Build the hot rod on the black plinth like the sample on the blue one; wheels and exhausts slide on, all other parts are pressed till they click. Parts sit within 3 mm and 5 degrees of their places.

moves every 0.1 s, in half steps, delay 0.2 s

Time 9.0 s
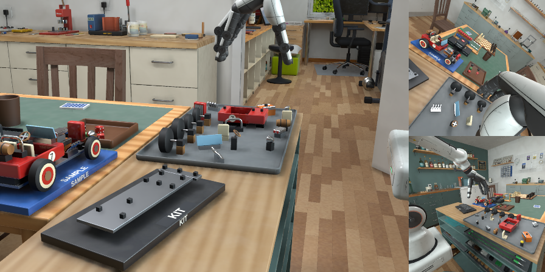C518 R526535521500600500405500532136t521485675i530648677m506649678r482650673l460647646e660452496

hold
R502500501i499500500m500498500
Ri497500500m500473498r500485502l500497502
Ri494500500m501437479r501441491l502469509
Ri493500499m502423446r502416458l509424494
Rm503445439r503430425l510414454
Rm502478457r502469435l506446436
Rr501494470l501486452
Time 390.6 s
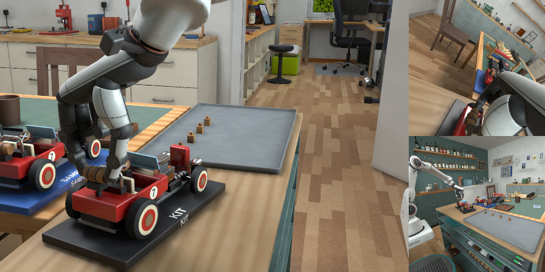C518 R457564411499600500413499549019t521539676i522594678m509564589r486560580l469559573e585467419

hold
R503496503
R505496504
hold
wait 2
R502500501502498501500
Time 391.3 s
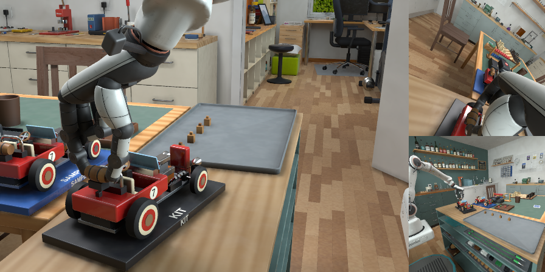C518 R457564411499600500413499549019t521539676i522594678m509564589r486560580l469559573e585467419

R502504501
R502508501
R502508501
R502508501
R502506501
hold
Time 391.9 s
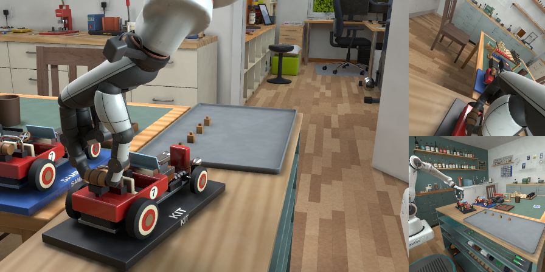C518 R457566411499600501412499548019t521539676i522594678m509564589r486560580l469559573e585467419

hold
hold
R503502503502504501500t503531490i504471490m500500501
R501506503502508501500t504536488i505466488
R502512501500508500500t504537487i505465487r499501499
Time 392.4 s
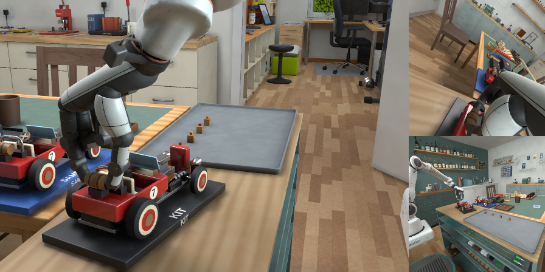C518 R457567411499600501413498549019t522539676i522594678m509564589r486560580l469559573e584467418

R503516503m500500499
R503524503l500500499
R503532503
R503536503
R503542503
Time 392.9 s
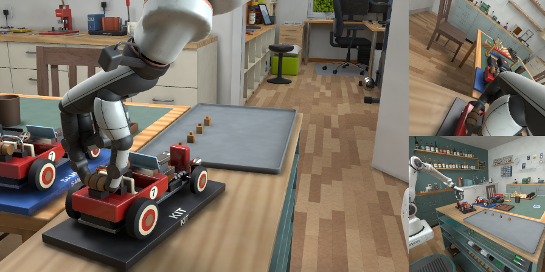C518 R457568411498600501415498552018t521539676i521593677m509564589r485561579l469559572e583468418

Rt504535488
hold
hold
R503526503
R503514503
R503504503
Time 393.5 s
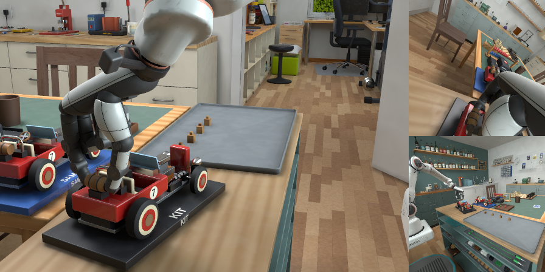C518 R457568411498600501415498552018t521539676i521593677m509564589r485561579l468559572e583468418

R505496504
R505494504
R503490503
hold
hold
Rt502528492i504473492
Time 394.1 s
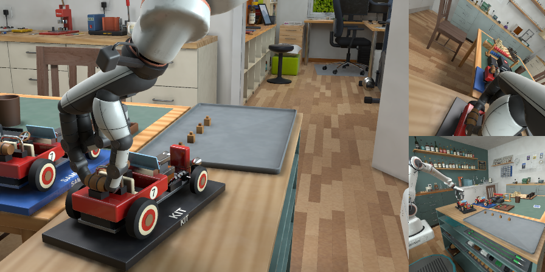C518 R457568411499600501415498552019t521538676i521593678m509564589r485561579l468559572e583468418

Rt501510498i502491498
Rt500499500i500501500
Rt500499500
Rt500498500i500501500
Rt500498500i500501500
Rt500494500i500505500m500499503r500499502l500499502
Rt500494500i500508500m500499508
Ri500506500m500499508r500497509l501497507
